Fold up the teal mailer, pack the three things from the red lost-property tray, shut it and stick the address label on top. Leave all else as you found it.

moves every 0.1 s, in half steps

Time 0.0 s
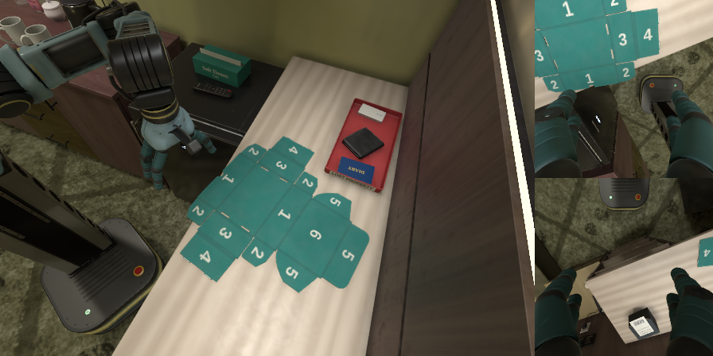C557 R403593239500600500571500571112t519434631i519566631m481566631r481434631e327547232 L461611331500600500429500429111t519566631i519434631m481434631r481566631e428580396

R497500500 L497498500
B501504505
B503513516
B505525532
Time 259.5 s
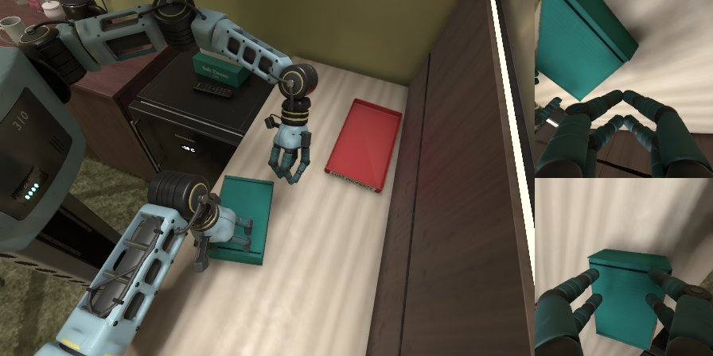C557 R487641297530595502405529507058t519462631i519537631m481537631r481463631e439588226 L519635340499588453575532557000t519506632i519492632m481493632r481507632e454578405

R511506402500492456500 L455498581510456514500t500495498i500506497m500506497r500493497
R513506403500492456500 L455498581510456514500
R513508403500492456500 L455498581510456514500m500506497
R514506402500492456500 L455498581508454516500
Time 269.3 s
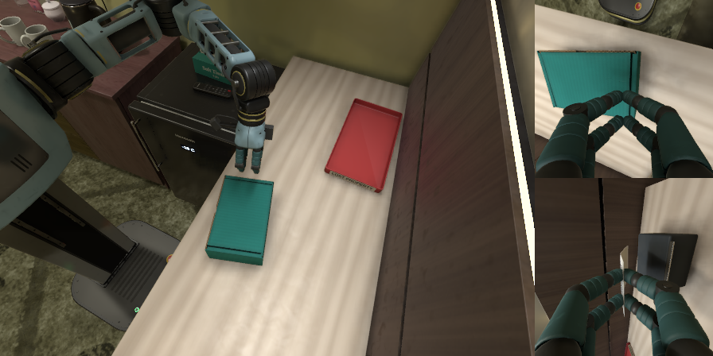C557 R468625193590538477464593509000t519494629i519504630m481504629r481494630e344589196 L496634344497597476514524596000t519505631i519492630m481493630r481506630e448577416

R507500552499478502500e510490500 Le500500500
R514502581499466502500e516486502
R518502599499458502500
R520504610499456502500
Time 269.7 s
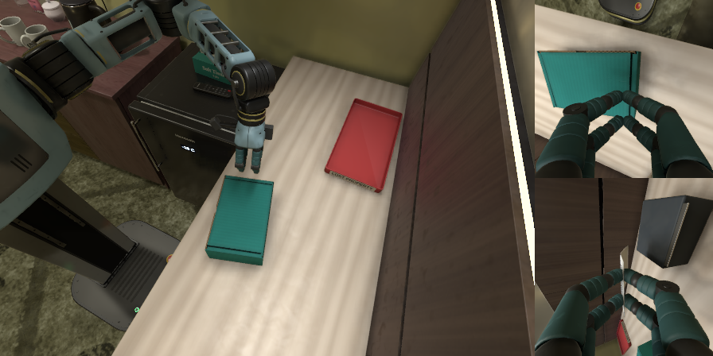C557 R471625207592538495462592501000t519494629i519504630m481504629r481494630e346587196 L496634344497597476514524596000t519505631i519492630m481493630r481506630e448577416

R520504613498454503500
R520504613498454503500
R520502613499452502500
R520502613499452502500
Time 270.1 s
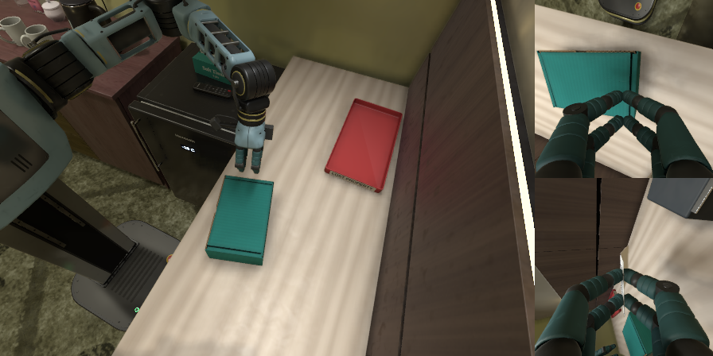C557 R475626228589540520462592489000t519494629i519504630m481504629r481494630e354583196 L496634344497597476514524596000t519505631i519492630m481493630r481506630e448577416

R521502611499452502500
R520504610498454503500
R520504610498454503500
R519504612498454503500
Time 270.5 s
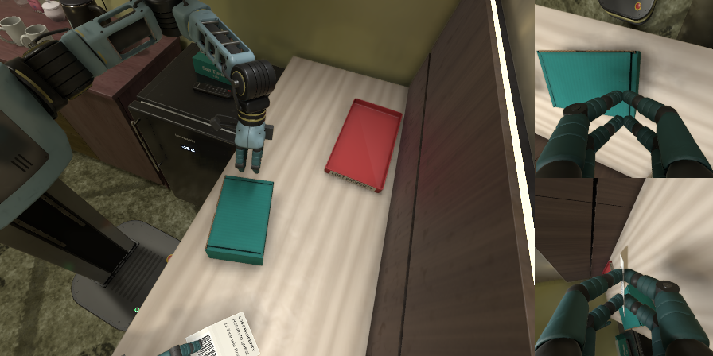C557 R479627248580541544465591478000t519494629i519504630m481504629r481494630e367572201 L496634345497597476514524596000t519505631i519492630m481493630r481506630e448577416

R520502613498452503500
R520502613498454503500 Li500504499
R520504613498454503500e584490558
R521504611498454503500t500521487r500534474e579510554
